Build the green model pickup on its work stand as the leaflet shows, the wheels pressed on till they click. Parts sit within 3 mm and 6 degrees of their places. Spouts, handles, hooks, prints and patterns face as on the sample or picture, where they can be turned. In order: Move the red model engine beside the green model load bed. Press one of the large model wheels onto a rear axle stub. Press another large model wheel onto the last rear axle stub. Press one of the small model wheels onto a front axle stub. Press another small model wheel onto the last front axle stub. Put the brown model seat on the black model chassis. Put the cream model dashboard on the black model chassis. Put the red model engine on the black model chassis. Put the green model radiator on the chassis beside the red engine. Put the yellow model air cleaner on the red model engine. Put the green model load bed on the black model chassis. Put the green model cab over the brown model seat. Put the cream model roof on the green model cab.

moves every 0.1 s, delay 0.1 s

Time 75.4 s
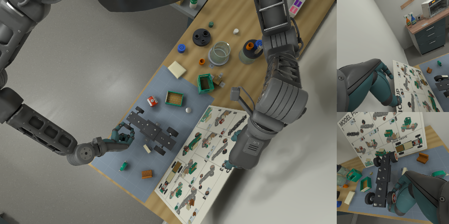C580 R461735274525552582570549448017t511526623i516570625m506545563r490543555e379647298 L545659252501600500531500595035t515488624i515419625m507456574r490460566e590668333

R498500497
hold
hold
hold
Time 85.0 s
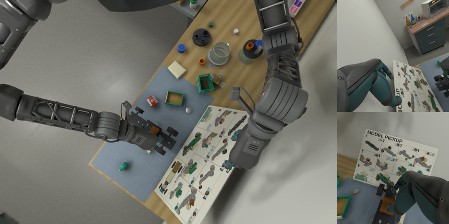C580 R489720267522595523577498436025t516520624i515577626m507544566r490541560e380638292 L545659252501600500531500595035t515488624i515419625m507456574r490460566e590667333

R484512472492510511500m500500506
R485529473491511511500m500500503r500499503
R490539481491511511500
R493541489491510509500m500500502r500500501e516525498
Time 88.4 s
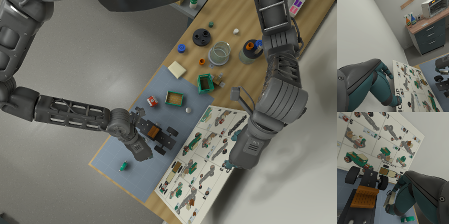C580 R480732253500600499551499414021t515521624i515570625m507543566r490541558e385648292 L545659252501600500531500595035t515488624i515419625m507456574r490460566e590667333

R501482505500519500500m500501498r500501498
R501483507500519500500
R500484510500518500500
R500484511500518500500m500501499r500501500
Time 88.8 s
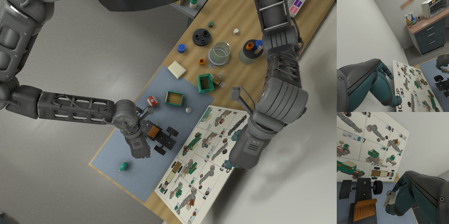C580 R481724255500600499526499404021t515521624i515570625m507544564r490542556e386650292 L545659252501600500531499595035t515488624i515419625m507456574r490460566e590667333

R500485512500518500500e510505496
R501487514500518500500e511506495
R500489515500518501500
R500491516500518501500
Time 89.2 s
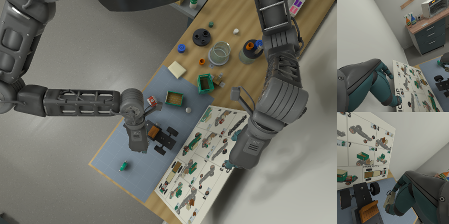C580 R480717261501600499497499400022t515521624i515570625m507545563r490543556e391653290 L545659252501600500531499595035t515488624i515419625m507456574r490460566e590667333

R500492517500518500500
R500493518500518500500
R500496519500518501500
R501499519500518501500
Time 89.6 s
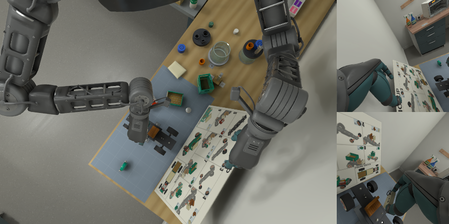C580 R480714268501600499473499404022t515521624i515570625m507545563r490543556e396658290 L545659252501600500531499595035t515488624i515419625m507456574r490460566e590667333

R500504516500518500500e516515502
R500510510500516500500e514513503
R500515505500512500500e511512504
R501518502500507500500e507509504
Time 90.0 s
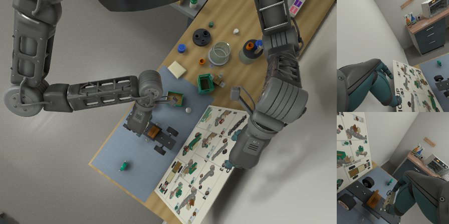C580 R480716274500600499450499414022t515521624i515570625m507545563r490543556e402664291 L545659252501600500531499595035t515488624i515419625m507456574r490460566e590667333

R500515501
R500507500
hold
hold
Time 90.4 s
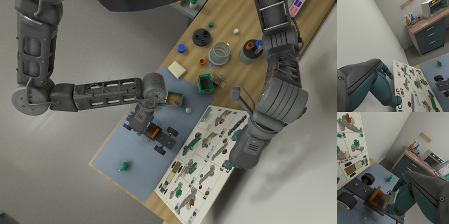C580 R481721275500600499444499417022t515521624i515570625m507545563r490543556e404667293 L545659252501600500531499595035t515488624i515419625m507456574r490460566e590667333

R499504499500501501500
R499508499500501502500
R499507500
R500505500
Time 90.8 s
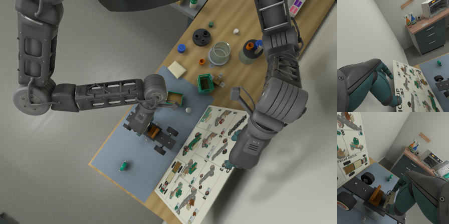C580 R480723275499600499444498417022t515521624i515570625m507545563r490543556e405667293 L545659252501600500531499595035t515488624i515419625m507456574r490460566e590667333

R500504500
R501504500
R500503500
R500505501
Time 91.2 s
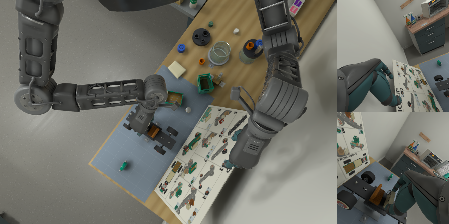C580 R480725274499600499444498417022t515521624i515570625m507545563r490543556e405668293 L545659252501600500531499595035t515488624i515419625m507456574r490460566e590667333

R499507502
R499508502
R499507502
hold
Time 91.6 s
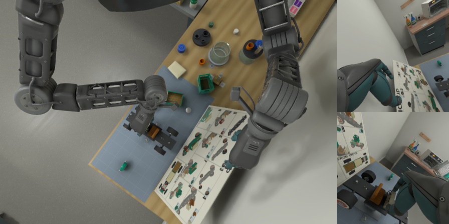C580 R480726275499600499444498417021t515521624i515570625m507545563r490543556e405668294 L545659252501600500531500595035t515488624i515419625m507456574r490460566e590667333

hold
R500502501t501512498i502488498
R500500500t500504499i500496499
R500498500t500499500i500501500
R500495500t500497500i500503500
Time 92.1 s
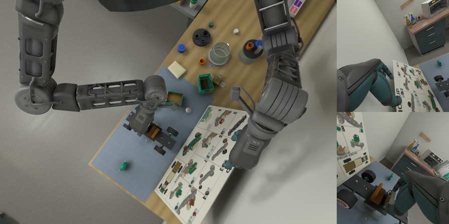C580 R480726275499600499444498417023t515521624i515571625m507545563r490543556e405669294 L545659252501600500531499595035t515488624i515419625m507456574r490460566e590667333

R500486500500501500500t500495500i500505500
R502478501t500492500i500509500m500499505r500498504e502490490
R504481507501502500500t500495500i500507500m500500506r500499505e511471471
R503488512502505501500i500504500m500500506r500499505e518460462
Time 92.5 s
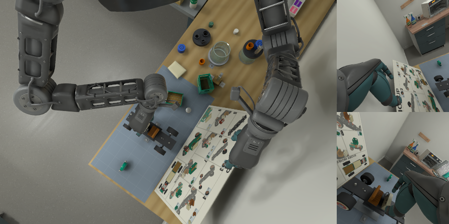C580 R480721275499600499443499418030t515516624i515576625m507545564r490543556e405667292 L545659252501600500531499595035t515488624i515419625m507456574r490460566e590667333

R501492514502506502500m499500506r500499506e520464468
R501493515502506502500e519473478
R503497521503507502500m500499504r500499504e523480483
R505505533504511502500e532488486
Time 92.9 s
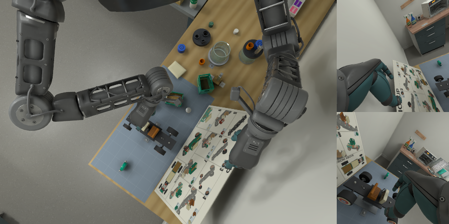C580 R481717281498600501437499422034t515513624i515580625m506544572r490541564e413653279 L545659252501600500531499595035t515488624i515419625m507456574r490460566e590667333

R507516542505514503500e538500492
R507526544505514504500m500500501e535514502
R507533538505514504500e527525511
R505539528504514503500e516532517
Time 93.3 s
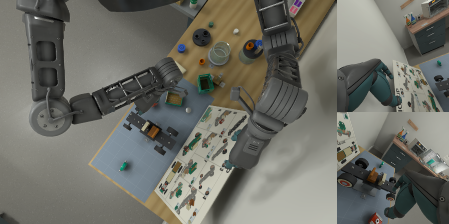C580 R484723297494600508424501435034t515513624i515580625m507544574r490541566e427652276 L545659252501600500531499595035t515488624i515419625m507456574r490460566e590667333

R503539517503512503500e507533520
R501534508503508502500
R500524502502504501500
R500512500
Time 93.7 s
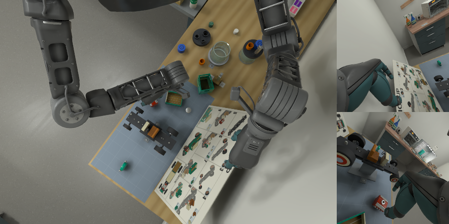C580 R485738305492599514414500448034t515513624i515580625m506544574r490541566e432665283 L545659252501600500531499595035t515488624i515419625m507456574r490460566e590667333

hold
R500500500500500500500
hold
R501503500
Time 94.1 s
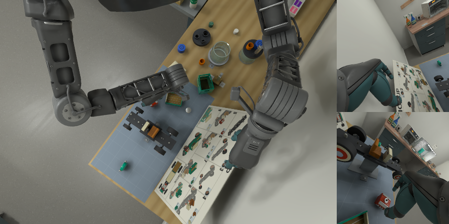C580 R485742305492599515414500450034t515513624i515580625m506544574r490541566e432666284 L545659252501600500531499595035t515488624i515419625m507456574r490460566e590667333

R501512500
R501520500
R500520500
R500515500
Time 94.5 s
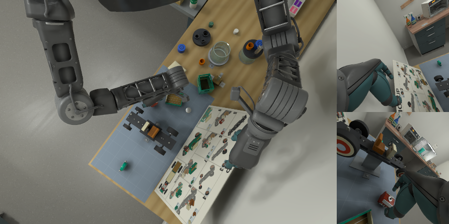C580 R486748305491599515414500450034t515513624i515580625m506544574r490541566e433668286 L545659252501600500531499595035t515488624i515419625m507456574r490460566e590667333

R500508500
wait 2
Rt500504500i500496500
Rt500512500i500488500
Ri500488500
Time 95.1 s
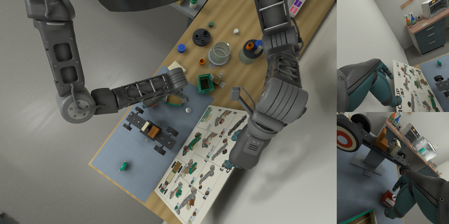C580 R486750305492599515414500450033t515514624i515580625m506544574r490541566e434669287 L545659252501600500531499595035t515488624i515419625m507456574r490460566e590667333

Rt500511500i500488500
Rt500501500i500497500
Rt500502499i501494498m500500499
Rt501509498i502489497m500500497r500500497
